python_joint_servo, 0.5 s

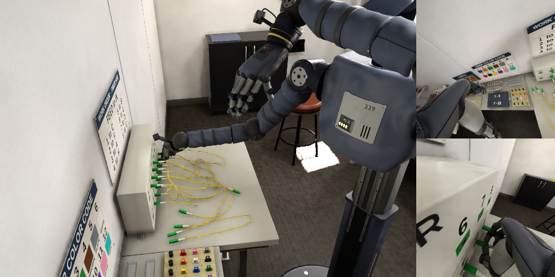R joints 10 32 20 64 -16 -64 106, 439 -711 942, 38 -23 -90, -43 -90 5, 0, tips 17 36 106, 18 56 109, 6 45 63, -10 42 56, -22 41 51. L joints 128 5 -83 94 92 -97 88, 432 -85 1471, 0 0 -100, -100 0 0, 96, tips 15 12 123, 21 -106 124, 4 -106 125, -13 -107 122, -28 -104 102. Torso joints 911. Base. Camera 863 419 1787, -44 -73 -53, -84 54 -5
right.servo_j([0.168, 0.566, 0.343, 1.115, -0.286, -1.117, 1.848])
right.gripper.move(0.000)
right.move_thumb(0.017, 0.036, 0.106)
right.move_index(0.018, 0.056, 0.109)
right.move_middle(0.006, 0.045, 0.063)
right.move_ring(-0.010, 0.042, 0.056)
right.move_little(-0.022, 0.041, 0.051)
left.servo_j([2.242, 0.096, -1.455, 1.633, 1.605, -1.688, 1.541])
left.gripper.move(0.096)
left.move_thumb(0.015, 0.012, 0.123)
left.move_index(0.021, -0.106, 0.124)
left.move_middle(0.004, -0.106, 0.125)
left.move_ring(-0.013, -0.107, 0.122)
left.move_little(-0.028, -0.104, 0.102)
torso.move(0.911)
base.move(0.000, 0.000, 0.000)

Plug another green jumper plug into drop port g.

right.servo_j([0.195, 0.569, 0.333, 1.089, -0.292, -1.114, 1.848])
right.gripper.move(0.001)
right.move_thumb(0.021, 0.052, 0.097)
right.move_index(0.022, 0.040, 0.098)
right.move_ring(-0.010, 0.043, 0.055)
right.move_little(-0.021, 0.041, 0.052)
left.servo_j([2.240, 0.094, -1.456, 1.628, 1.603, -1.686, 1.538])
